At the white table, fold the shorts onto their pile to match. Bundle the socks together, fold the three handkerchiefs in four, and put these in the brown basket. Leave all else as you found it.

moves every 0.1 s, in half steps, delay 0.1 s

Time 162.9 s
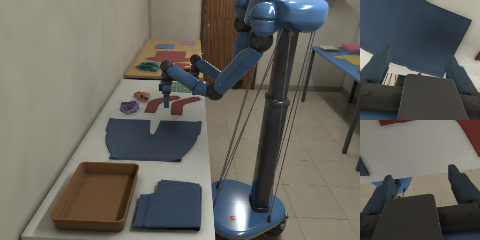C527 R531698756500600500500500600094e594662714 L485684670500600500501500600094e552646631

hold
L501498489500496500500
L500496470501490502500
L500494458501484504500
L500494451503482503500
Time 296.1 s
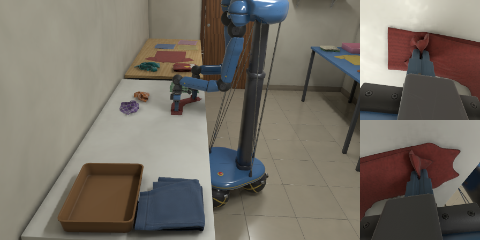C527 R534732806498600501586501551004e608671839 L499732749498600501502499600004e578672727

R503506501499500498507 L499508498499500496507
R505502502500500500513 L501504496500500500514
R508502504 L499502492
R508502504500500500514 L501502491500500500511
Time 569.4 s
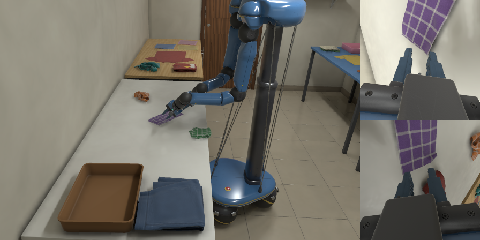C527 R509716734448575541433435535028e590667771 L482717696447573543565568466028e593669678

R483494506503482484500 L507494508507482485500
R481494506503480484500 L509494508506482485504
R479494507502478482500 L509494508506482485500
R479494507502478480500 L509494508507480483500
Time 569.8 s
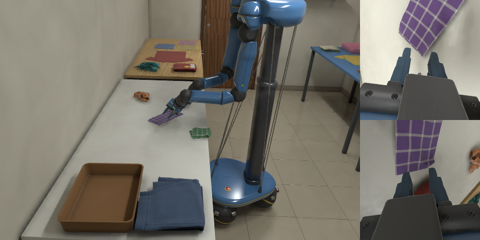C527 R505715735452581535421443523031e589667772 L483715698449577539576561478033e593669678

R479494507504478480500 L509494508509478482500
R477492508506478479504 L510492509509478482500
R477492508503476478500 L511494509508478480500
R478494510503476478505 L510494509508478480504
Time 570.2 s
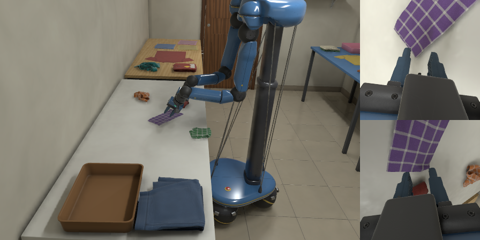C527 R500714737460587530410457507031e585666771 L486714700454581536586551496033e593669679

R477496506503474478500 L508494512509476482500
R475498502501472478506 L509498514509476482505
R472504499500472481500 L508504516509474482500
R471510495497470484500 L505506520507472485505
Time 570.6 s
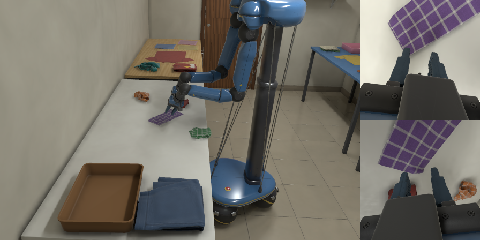C527 R494713738470592524405472487038e578664769 L488713702459585534591538515038e592669679

R470510493495470485500 L505510521507474485500
R472512493495470485503 L505512521507474485500
R474512492495470487500 L505510520506474487500
R474510492495472487500 L503510520506474487500
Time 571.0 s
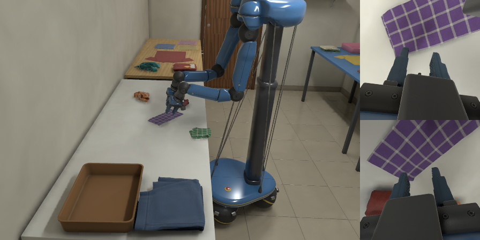C527 R488716737477596515408483466041e571661768 L489716707462588530590526536040e590668679

R474510492495474487500 L503510520506474487500
R474510492495474487500 L504508518506476487503
R477510493495474487500 L505508520506478487500
R479508494496476489503 L504510518505478490505
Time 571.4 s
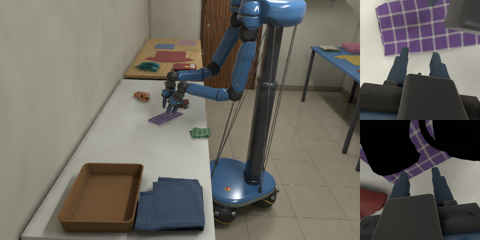C527 R482719735485599507415491448041e563657766 L489718711466590527583515554040e588668680

R481508494496478489500 L503508516505480490500
R481508494496480489504 L503506516505482490500
R482508496497480491500 L503506516505482490500
R482508496497480491500 L503508514505482490500
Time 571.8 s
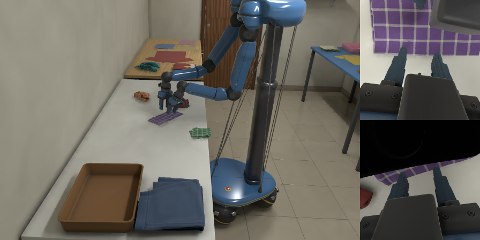C527 R477721733493600503425496434045e555652765 L490720715469592525574507566045e586668681

R482506496497480491500 L503508514506482492500
R484504495497484491500 L503506514504484492500
R491502499498490494500 L503502508502490495500
hold
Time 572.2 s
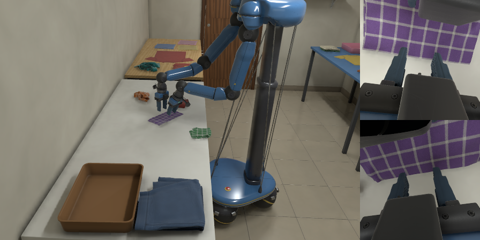C527 R474722733500600500434500425045e546645763 L490721718471593524566500576045e585668682

hold
hold
hold
R499500498 L500500500
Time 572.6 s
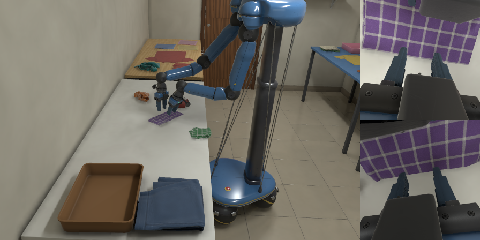C527 R474722733500600500435500424045e545645763 L491721718471593525565500576045e584668682

hold
R499500498
hold
hold
hold
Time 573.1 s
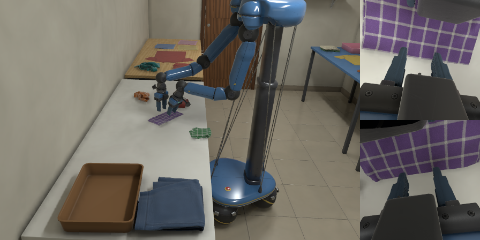C527 R474723732500600500435500424045e545644762 L491721718471593525565500576045e585668682

R500512500500498500504 L497512503500500500504
R499526498500498500507 L494526506500498500507
R499534498500498500500 L492536507
R499538498500498500500 L492538507500498500500
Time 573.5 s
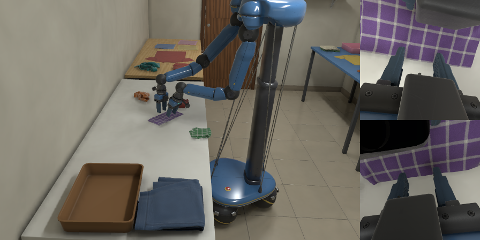C527 R474726732500600500435500424045e544643762 L490725719471593524564500576052e584668683

R499536498500498500500 L496536506500498500500
R500530500 L499530503
R500516500 L500516500
hold
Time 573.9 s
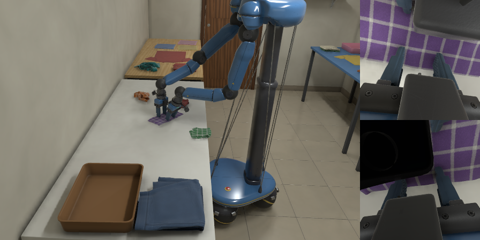C527 R473734732500600500436500423052e538636759 L488732720471593524564500577052e582667683

hold
R503502501500500500490 L502502499500500500490
R503502501500500500490 L502502499500500500490
R500502500500500500490 L502502499500500500490
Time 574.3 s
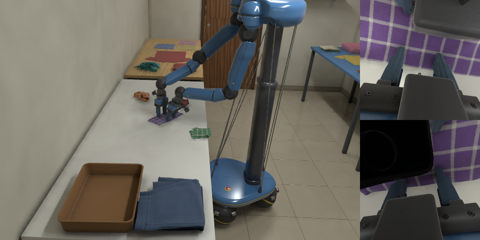C527 R473734732500600500436500423052e537635759 L489732720471593524564500577052e582667683

hold
R502502499500500500495 L500502500500500500497
hold
hold
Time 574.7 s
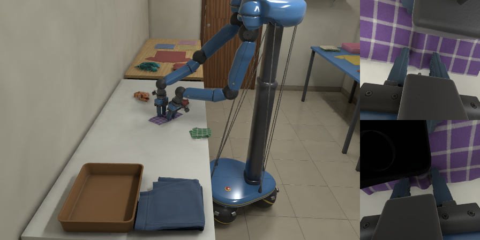C527 R473734732500600500436500423039e537635759 L489732719470592524564500577039e582667683

R501502502
R501502502499500498490 L500502500499500498490
R501502502499500498490 L500502500499500498490
R500502500500500500497 L500502500500500500497
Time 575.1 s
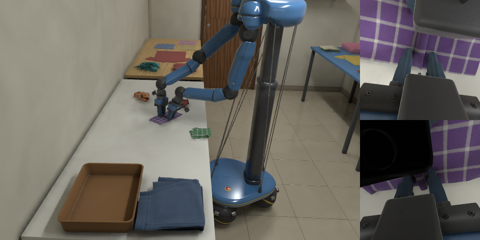C527 R473734732500600500437500423029e537635759 L489732719471593524564500577029e582667683

hold
hold
hold
R502502499500500500490 L500502500500500500490
R503502501500500500490 L500502500500500500490
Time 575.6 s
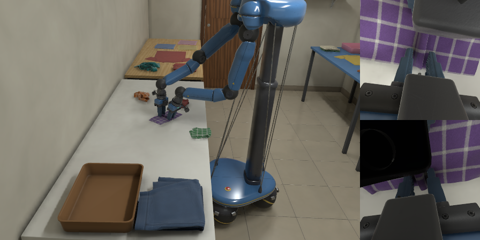C527 R473734732500600500437500423026e537635759 L489732719471593524564500577026e582667683

R501502502500500500497 L500502500500500500497
hold
R500502500499500498497
hold
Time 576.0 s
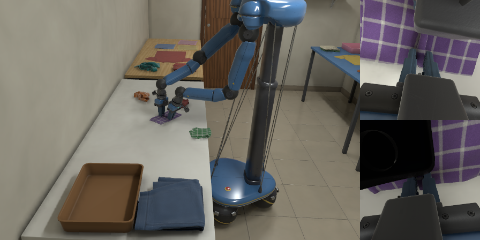C527 R474734732500600500437500423014e538636759 L489732719470592524564500577016e582667683

hold
hold
R500502500500500500494 L500502500499500498493
R500502500500500500494 L500504500499500498493
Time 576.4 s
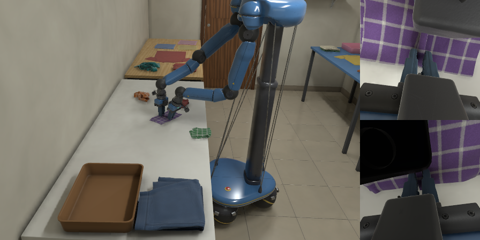C527 R473734732500600500437500423012e537634759 L489732719470592524564500577013e582667683

R500502500500500500495 L500502500500500500495
R500502500500500500495 L500502500500500500495
R500502500500500500495 L500502500500500500495
hold
hold
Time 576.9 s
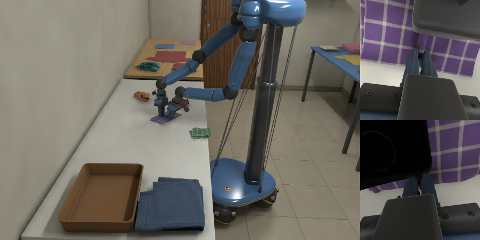C527 R473734732500600500437500423010e537634759 L489732719471593524564500577010e582667683

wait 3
R500492500 L500494500
R501482502 L500484500
R503476501 L500474500
R502470499 L500470500
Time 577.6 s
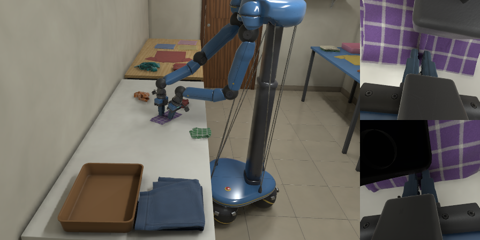C527 R473732732500600500437500423010e540639760 L489731719471593524564500577009e582667683

R502470499 L502470499
R500470500 L502470499
R500474500 L500474500
R500478500 L498480501
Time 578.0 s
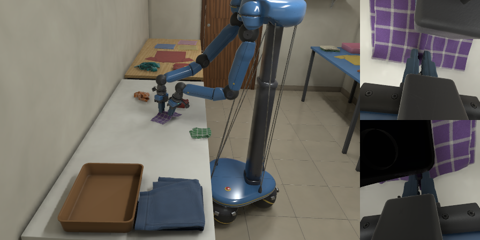C527 R474726732500600500437500423010e544643762 L489724719471593524564500577009e583667683

R501488502 L500488500
hold
hold
hold
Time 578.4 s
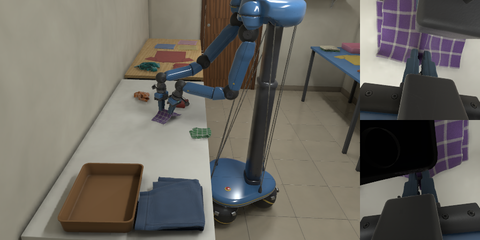C527 R474723732500600500437500423010e545644762 L489722719471593524564500577009e583667683

R499508498 L500508500
R499518498 L500518500
R500524500 L500524500
R500528500 L500526500
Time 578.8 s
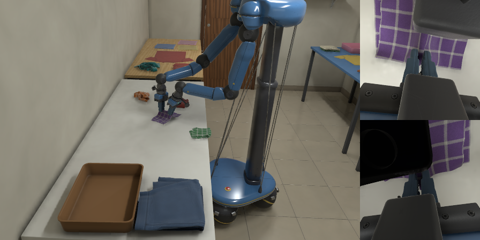C527 R474725732500600500437500423010e544643762 L489724719471593524564500577009e583667683

R500528500 L501528502
R500526500 L501528502
R500524500 L500524500
R500520500500500500520 L500518500500500500521
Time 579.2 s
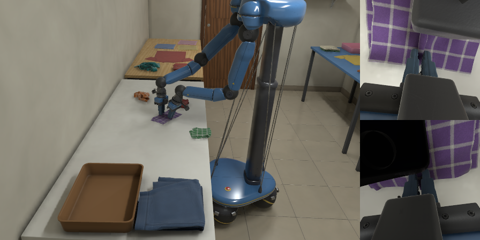C527 R473731732500600500437500423010e541639760 L489731720471593524564500577009e582667683

R500510500 L500510500
L500504500
hold
hold
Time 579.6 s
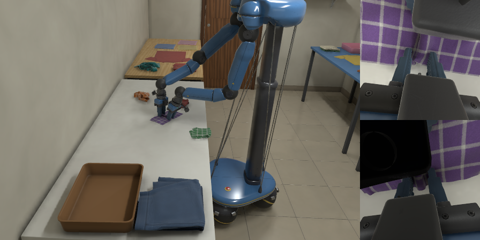C527 R473733732500600500437500423030e538636759 L489732720471593524564500577030e582667683

hold
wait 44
R500500500500500500524 L500500500500500500524
hold
hold
